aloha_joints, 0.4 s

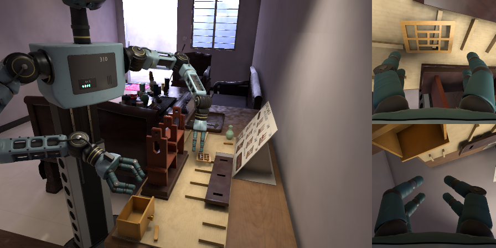R joints 16 55 -61 128 -18 -46 -3, 460 -110 171, 83 33 -46, -23 94 26, 35, tips 19 -26 131, 19 25 131, -19 25 131, -19 -25 131. L joints 54 83 -85 109 -97 54 -31, 381 353 91, 6 -19 -98, 55 -82 19, 112, tips 18 66 131, 19 -66 131, -19 -66 131, -19 66 131. Torso joints 841. Base. Camera 945 -483 628, -56 73 -39, 78 62 3
[0.945, 1.443, -1.491, 1.908, -1.687, 0.949, -0.539, 1.00, 0.018, 0.066, 0.131, 0.019, -0.066, 0.131, -0.019, -0.066, 0.131, -0.019, 0.066, 0.131, 0.281, 0.965, -1.065, 2.238, -0.321, -0.808, -0.048, 0.31, 0.019, -0.026, 0.131, 0.019, 0.025, 0.131, -0.019, 0.025, 0.131, -0.019, -0.025, 0.131, 0.841, 0.000, 0.000, 0.000]

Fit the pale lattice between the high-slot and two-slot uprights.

[0.946, 1.444, -1.491, 1.908, -1.687, 0.949, -0.539, 1.00, 0.018, 0.067, 0.131, 0.019, -0.066, 0.131, -0.019, -0.067, 0.131, -0.019, 0.066, 0.131, 0.402, 0.883, -0.920, 2.159, 0.139, -0.802, 0.125, 0.31, 0.019, -0.026, 0.131, 0.019, 0.025, 0.131, -0.019, 0.025, 0.131, -0.019, -0.025, 0.131, 0.841, 0.000, 0.000, 0.000]
